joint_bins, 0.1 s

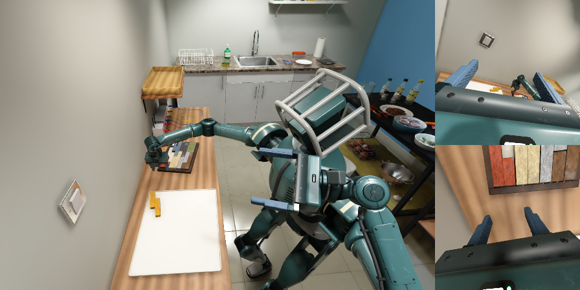R joints 77 59 -76 67 -109 96 119, 502 -513 69, -9 -22 -97, -92 39 0, 65. L joints 96 58 -30 132 -96 68 67, 353 131 537, 75 -66 -7, -59 -71 39, 110. Torso joints 376. Base. Camera 589 404 880, -34 -72 -60, -91 42 1

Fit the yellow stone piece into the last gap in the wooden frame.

127 122 131 130 132 126 129 151 128 128 128 128 128 128 128 255 128 128 128 128
